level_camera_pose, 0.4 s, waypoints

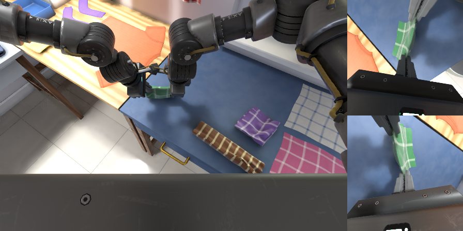R 3 549 414, -9 94 34, -1 -34 94, 3. L -99 549 413, 29 90 32, 1 34 -94, 2. Base. Head 0 62. Camera 1410, 0 88 47, 100 0 0
R501637354491594534499466594003 L475637353529590532501534406002 B500500500 E500500

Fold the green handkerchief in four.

R501644346491590542499458591000 L475644346529587541501542409000 E499500
